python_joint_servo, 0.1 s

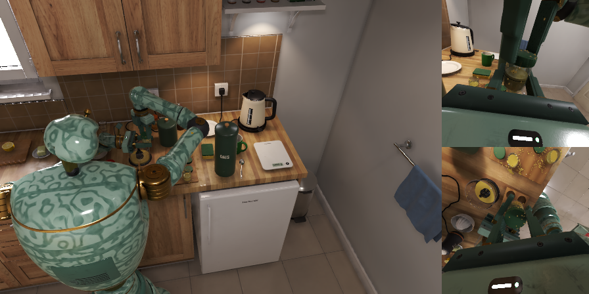R joints 95 41 -76 100 141 -131 -20, 465 -201 274, 1 0 -100, -80 -60 -1, 43. L joints 57 -3 -60 61 -66 57 81, 462 -215 227, -17 -99 1, -99 17 1, 40. Torso joints 426. Base. Camera -711 -297 1215, 73 -16 -67, -20 -98 2
right.servo_j([1.652, 0.717, -1.324, 1.739, 2.463, -2.291, -0.351])
right.gripper.move(0.043)
left.servo_j([0.991, -0.046, -1.039, 1.061, -1.147, 0.995, 1.418])
left.gripper.move(0.040)
torso.move(0.426)
base.move(0.000, 0.000, 0.000)

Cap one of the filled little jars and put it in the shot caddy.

right.servo_j([1.684, 0.721, -1.369, 1.739, 2.452, -2.245, -0.207])
right.gripper.move(0.033)
left.servo_j([0.991, -0.046, -1.040, 1.063, -1.148, 0.993, 1.421])
left.gripper.move(0.001)
